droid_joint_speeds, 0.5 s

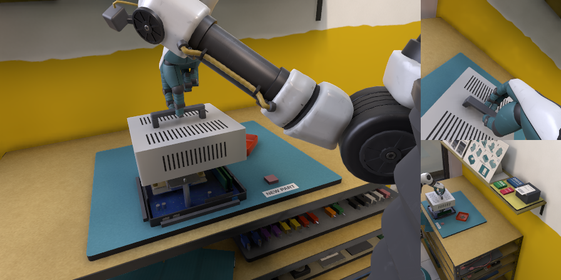R joints 14 6 111 -24 -101 44, 443 -339 199, 0 0 -100, 59 -81 0, 11, tips 15 33 124, 23 59 125, 6 59 125, -10 43 56, -22 42 51. Torso joints 455. Base. Camera 233 118 356, 28 -86 -42, -96 -27 -7

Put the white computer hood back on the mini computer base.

[-0.10, -0.01, -0.11, 0.00, 0.19, 0.09, 1.00, 0.000, 0.000, 0.000, 0.000, -0.001, 0.002, 0.001, -0.002, -0.002, 0.000, 0.000, 0.000, 0.000, 0.000, 0.000, 0.000, 0.000, 0.000, 0.000]
